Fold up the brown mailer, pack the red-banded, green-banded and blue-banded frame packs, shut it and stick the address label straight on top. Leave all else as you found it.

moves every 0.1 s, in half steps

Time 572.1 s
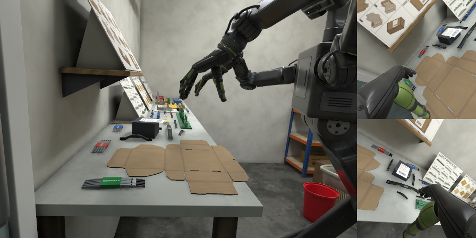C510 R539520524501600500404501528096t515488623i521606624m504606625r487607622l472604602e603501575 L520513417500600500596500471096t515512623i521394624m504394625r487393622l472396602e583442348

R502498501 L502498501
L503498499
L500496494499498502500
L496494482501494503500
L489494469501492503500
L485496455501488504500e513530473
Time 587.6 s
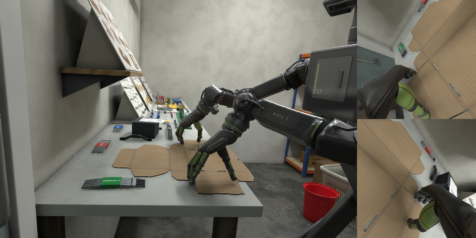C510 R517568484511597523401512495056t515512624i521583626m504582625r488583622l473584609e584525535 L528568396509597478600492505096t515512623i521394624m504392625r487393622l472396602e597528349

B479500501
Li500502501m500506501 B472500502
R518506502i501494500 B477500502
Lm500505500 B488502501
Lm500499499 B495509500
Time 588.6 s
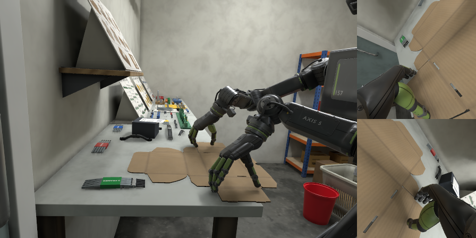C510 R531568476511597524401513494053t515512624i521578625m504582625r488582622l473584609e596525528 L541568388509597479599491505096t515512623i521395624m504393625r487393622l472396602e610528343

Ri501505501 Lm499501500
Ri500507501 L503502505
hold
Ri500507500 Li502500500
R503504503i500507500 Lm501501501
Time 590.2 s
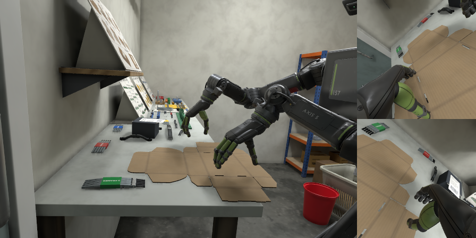C510 R522557477518598495402518497055t515511624i521582626m504582625r488582622l473584609e595522530 L548560412503600504600497505096t515512623i521394624m504394625r487393622l472396602e610533348

R476496503466508493500 L537502592530498510500e511534529
R476496503466510495500 L531508578527498509500
R476496503466510495500 L525516559519500506500
R476496503466508493500 L517528533511500504500
R477496501466508493500 L507536511
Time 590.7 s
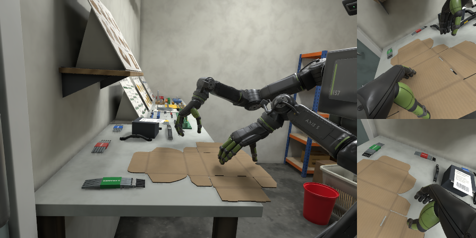C510 R515557477522590463403523498055t515511624i521582626m504582625r488582622l473584609e596524529 L554565429497597522600502506096t515512623i521394624m504394625r487393622l472396602e615541354

R477498501466508493500 L503528499501500509500
R476498503466510493500 L507512498500500519500
R477496501468510496500 L509504499498500525500
R479498499468510496500 L509502499498500525500
R478500501466508493500 L509504499498502525500
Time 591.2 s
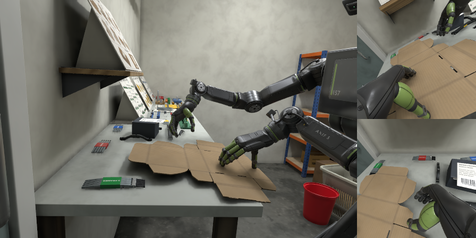C510 R509556476523572435404529498055t515511624i521582626m504582625r488582622l473584609e595526526 L555568429479595522598520506096t515512623i521394624m504394625r487393622l472396602e621545352

R477498501466508493500 L509504499498500525500
R477498499466510493500 L508504501498500525500
R477498501466510493500 L508504501499500523500e520508492
R477498501466508493500 L506502500499500515500
R477498499466508495500 L503500499500500506500
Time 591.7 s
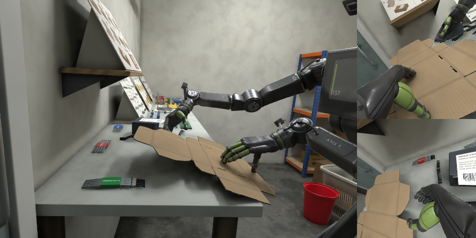C510 R501555476521546414406534495055t515511624i521582626m504582625r488582622l473584609e591524519 L555569429463590521593537506096t515512623i521394624m504394625r487393622l472396602e627548350

R482500498472508495500
R483500501477508494500
R487498496478506495500 Lt499500500
R496498473486504497500
R505498447
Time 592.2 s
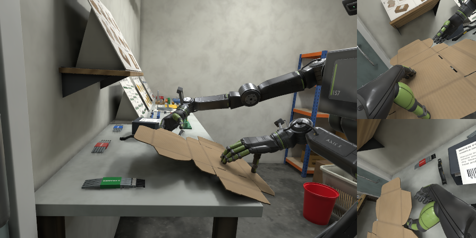C510 R497555472518528406407537493055t515511624i521582626m504582625r488582622l473584609e585516511 L555569429462590521593537506096t515513623i521394624m505394625r487393622l472396602e627548350

R511500436 Lt499499500
R509496429 Lm499500500
R507498441
R506498470
R504496493
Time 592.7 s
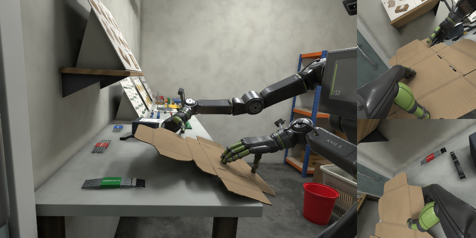C510 R498555459518528406407537494055t515511624i521582626m504582625r488582622l473584609e589525508 L555569429462590521593537506096t515512623i521394624m504394625r487393622l472396602e627548350

Ri500500499
hold
Lm501500500
Lt501500500
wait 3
L498498499499500489500m500501501
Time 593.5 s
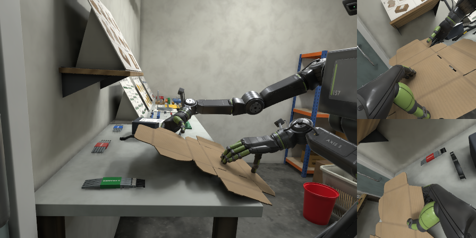C510 R498555459518528406407537494055t515511624i521582625m504582625r488582622l473584609e589525508 L555569429463591520593537506096t515512623i521394624m504393625r487393622l472396602e627548350

L494496500501500477500t500499500
Ri500500501 L494498500503500472500
L494500498503500472500t500498500
L494502498501500471500t500498500
Ri500499500 L494504500502500469500
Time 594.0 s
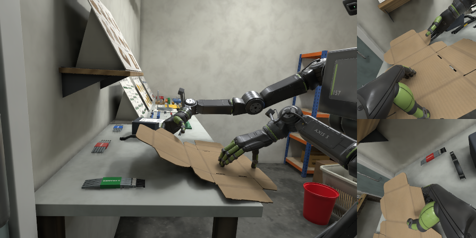C510 R499555459518528406407537494056t515511624i521583626m504582625r488582622l473584609e589525508 L554568429486597522599513506096t516510623i521394624m505394625r487393622l472396602e620545352

Ri500498500 L496506501502500469500t500501500m499500500
L496510499502500469500
Lm499500501
Lt500501500
L504516499501502492500
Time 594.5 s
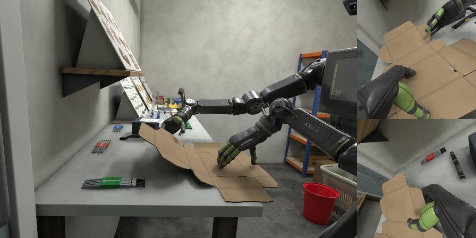C510 R499555459518528406407537494056t515511624i521582626m504582625r488582622l473584609e589525508 L553567429498597523600500506096t515512623i521394624m504394625r487393622l472396602e615542355

Ri501498499 L504516499
L504516499501500492500
Lm499499502
hold
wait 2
L504520499m498498501
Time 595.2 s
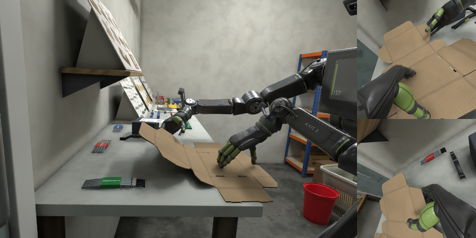C510 R499555459518528406407537494055t515511624i521582625m504582625r488582622l473584609e589525508 L553567429498597523600500506096t515512623i521394624m504394625r487393622l472396602e615542355

Ri500498501 L504522499
L504524499
L504526499
Ri501497500
hold
Lm499497501
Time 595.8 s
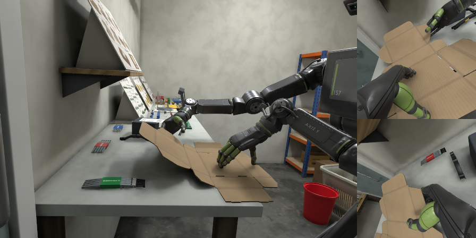C510 R499555459517528406407537494055t515511624i521582626m504582625r488582622l473584609e588525508 L553567429497597522600502506096t515512623i521394624m504394625r487393622l472396602e616543355

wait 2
Ri500498499 L504526499
Lm499496501
R510490501501500504500
R528478503503500509500e538546544
R543470504504500512500
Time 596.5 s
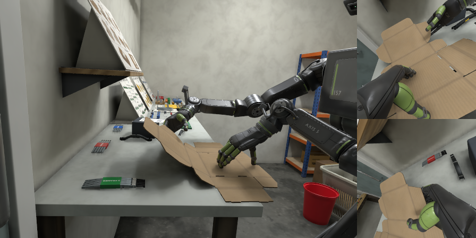C510 R502552459516531406406533495056t515511624i521583625m504582625r488582622l473584609e592530512 L553567429497597523600502506096t515512623i521394624m504394625r487393622l472396602e616543355

R556464504503500516500
R561456506503498518500
R570458506504498520500i500495501 Lm499495501
R574464506504498520500i499495501
R580476506504498520500 Lm499495502
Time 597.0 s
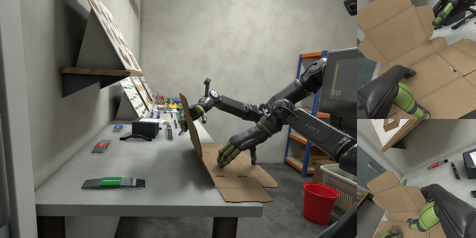C510 R520542461510537408401516496056t515511624i521583626m504582625r488582622l473584609e608541527 L553567429497597522600502506096t515512623i521394624m504394625r487393622l472396602e616543355

R580486506504496520500i499494500
R580500506504496520500
R580510507504498518500 L503528499
R578518507504498514500
R575522504i500501500
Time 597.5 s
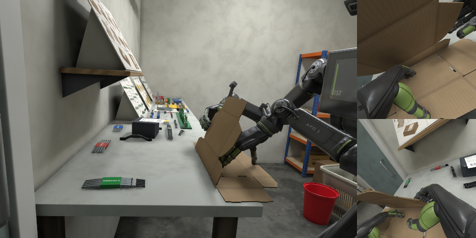C510 R542544463504542410400500495053t515511624i521578626m504582625r487586622l473584609e628548537 L554567429496597522600502506096t515512623i521394624m504393626r487393622l472396602e616543355

R552518502i500503500r500496500
R519508500i500504500 Lm500496500
R501502498500500500500r500495499 Lm500496500
Rr500494499
Rr500494499
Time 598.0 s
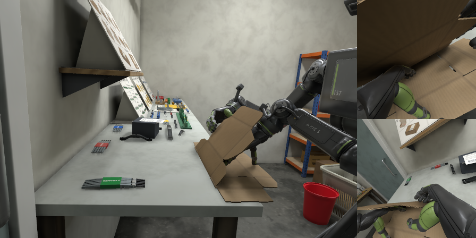C510 R547545463504542409400499495055t515511624i521582626m504582625r487585621l473584609e635549540 L554567429496597522600502507096t515512623i521394624m504393625r487393622l472396602e616543355

Rr500494500
Rr500493500 Lm500497500
hold
hold
Rr500493500 L501526498m499498501
